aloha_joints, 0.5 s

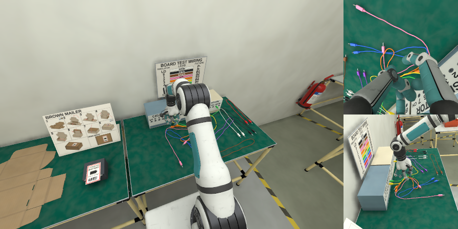R joints 6 48 76 -2 68 18, 656 -65 1020, -20 -1 -98, 90 -39 -18, 39, tips 0 28 99, 18 -6 146, 16 22 109, -16 22 108, -17 -6 146. Torso joints 780. Base. Camera 22 160 1731, 69 -24 -68, -32 -95 0
[0.098, 0.830, 1.319, -0.033, 1.189, 0.316, 0.25, 0.000, 0.028, 0.099, 0.018, -0.006, 0.146, 0.016, 0.022, 0.109, -0.016, 0.022, 0.108, -0.017, -0.006, 0.146, 0.780, 0.000, 0.000, 0.000]

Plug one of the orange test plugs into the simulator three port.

[-0.023, 0.866, 1.275, -0.288, 1.173, -0.507, 0.25, 0.000, 0.029, 0.100, 0.018, -0.006, 0.146, 0.016, 0.022, 0.109, -0.016, 0.022, 0.108, -0.018, -0.005, 0.146, 0.780, 0.000, 0.000, 0.000]
